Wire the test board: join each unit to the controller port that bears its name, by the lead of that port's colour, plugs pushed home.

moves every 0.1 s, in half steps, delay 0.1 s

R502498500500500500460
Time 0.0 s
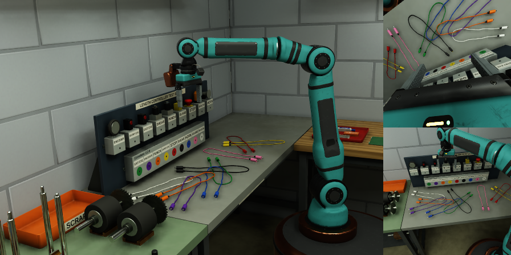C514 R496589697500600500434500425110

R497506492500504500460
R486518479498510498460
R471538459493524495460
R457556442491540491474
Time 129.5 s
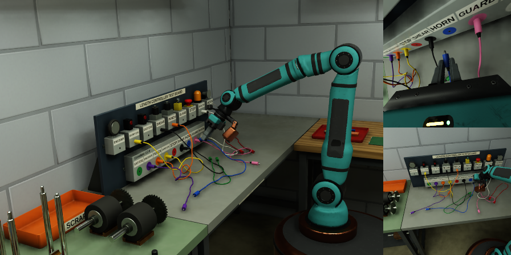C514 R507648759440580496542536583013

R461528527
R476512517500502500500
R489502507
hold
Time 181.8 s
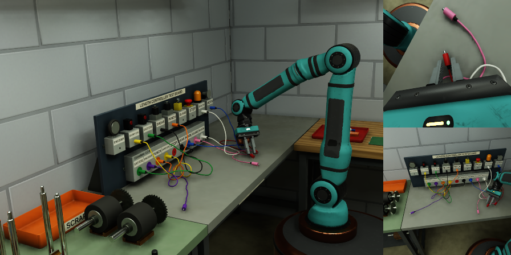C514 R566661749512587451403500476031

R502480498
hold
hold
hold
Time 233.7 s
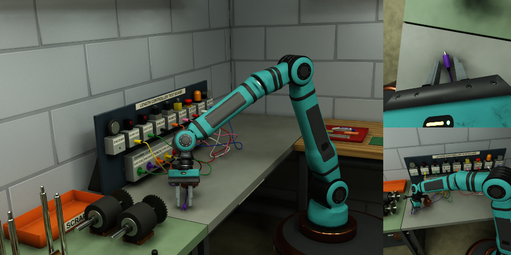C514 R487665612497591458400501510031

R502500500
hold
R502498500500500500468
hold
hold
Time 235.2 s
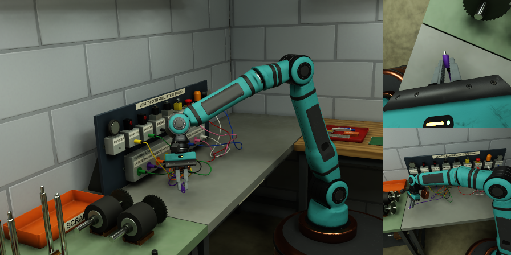C514 R486647615510591459403500475013

R488454521500398498500
R487462524500400500500
R485464524500400500500
R483466526500400500500
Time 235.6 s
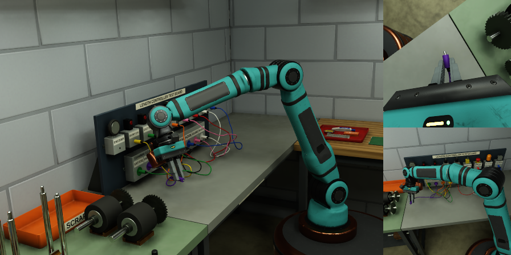C514 R483640618530591470429500429013

R479468529500398498500
R477468531500398498500
R473466531500398500500
R468464534500398500500
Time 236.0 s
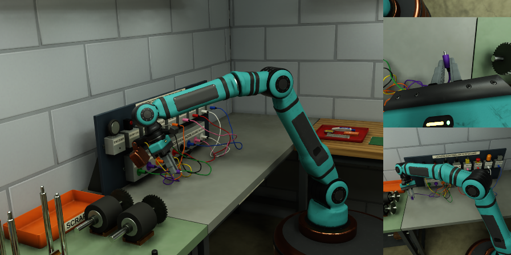C514 R479635623542590493483500401013

R460460537502398500500
R450456542502398500500
R443454545502398500500
R441456545500398500500
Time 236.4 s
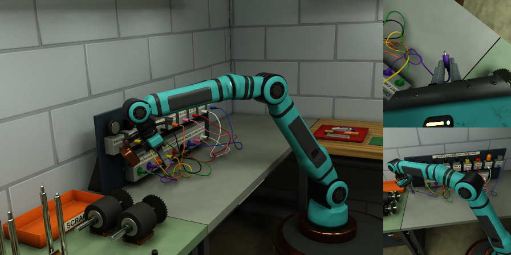C514 R472628630539590519543500410013

R440464543500398500500
R444470538500398500500
R447476534500398500500
R453482527500398502500
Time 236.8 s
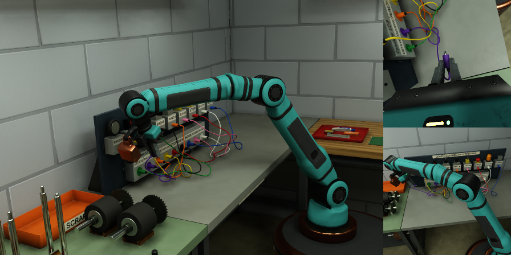C514 R460622638518590539591499458013

R457484525500398502500
R456486523500398502500
R456490521500398502500
R456492519500398502500
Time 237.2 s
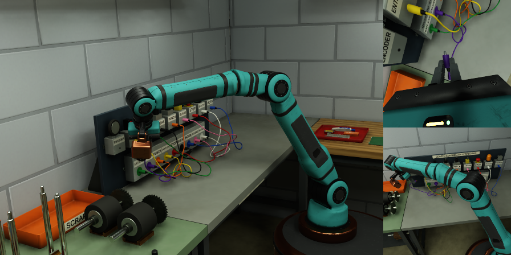C514 R453620641496590543599500511013

R456492517500400502500
R454492517500402502500
R450494518500408500500
R452496519500424500500
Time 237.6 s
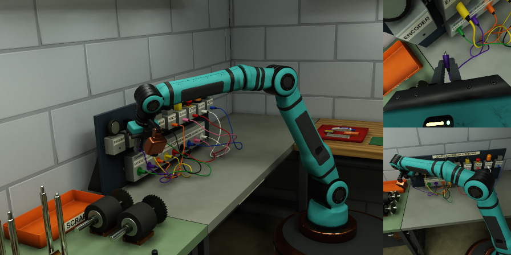C514 R443620645470590531571500571013

R454498519500442500500
R466500516500466502500
R477498513500482502500
R491498507
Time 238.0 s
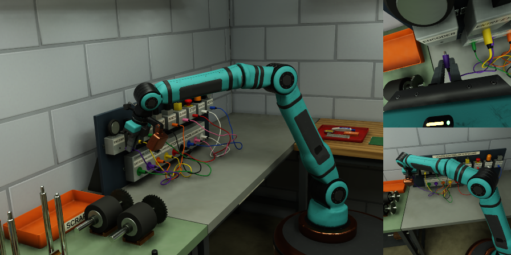C514 R436620648463590522550500587013

R498496502
hold
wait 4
R492496505498500500500
R483496510
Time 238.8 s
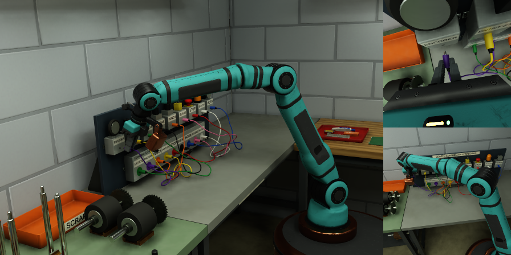C514 R435620648462590521549500587013

R479498512
R485498510
R489496507500500500500
R489496507
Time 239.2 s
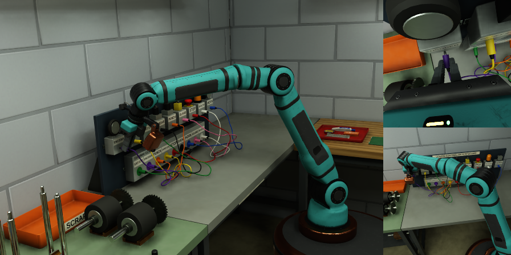C514 R432620650462590521549501587013

R485496510
R487496510
R489496507
hold
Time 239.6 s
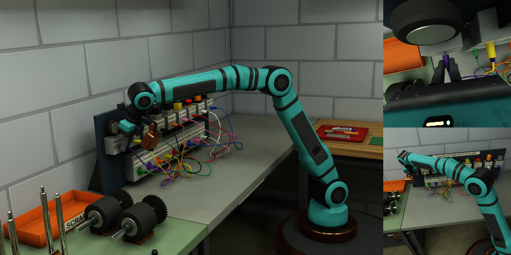C514 R430620651463591520549500587013

R500496500
R504496498
R506496497
hold
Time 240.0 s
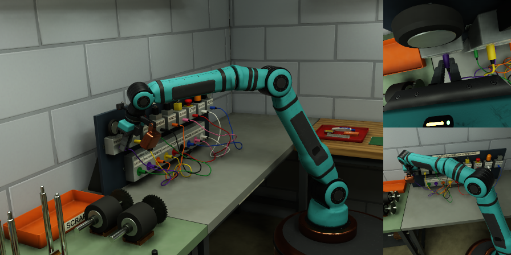C514 R430620651463591520549500587013

hold
R504496500500502500518
hold
hold
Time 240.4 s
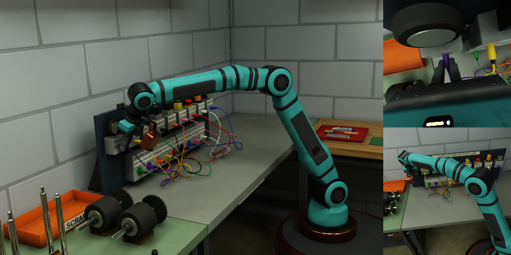C514 R430620651462590521549500587019

hold
R506494499500500500510
R517478494
R534460484
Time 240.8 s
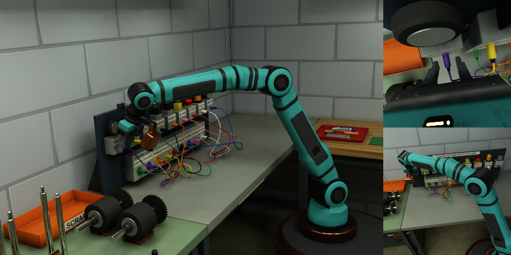C514 R430620651463590521549500587041

R561444467
R585440454
R604438444
R610438443
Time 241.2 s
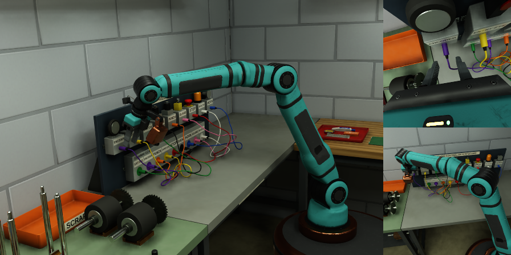C514 R439613646463590521549500587041

R595446451
R572458462
R547472475
R528480485
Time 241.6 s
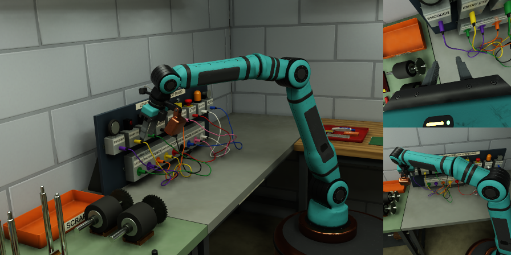C514 R455604637462590521549500587041

hold
R508494497
hold
hold
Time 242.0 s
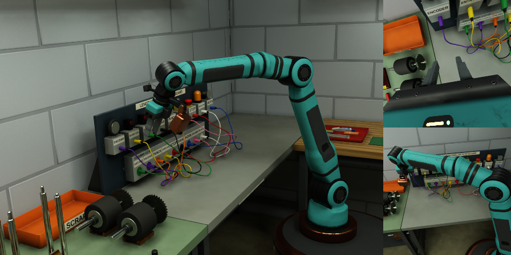C514 R458601635463590521549500587041

hold
hold
hold
hold
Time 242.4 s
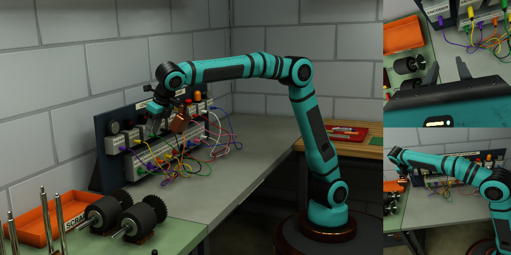C514 R459601635463590521549500587041

hold
hold
hold
hold
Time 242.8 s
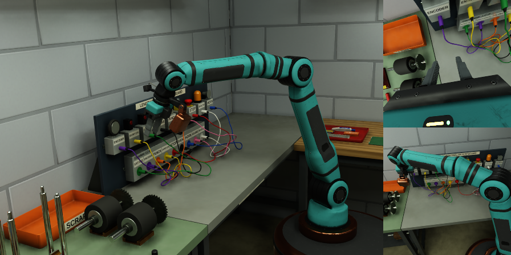C514 R459601635463590521549500587041

done
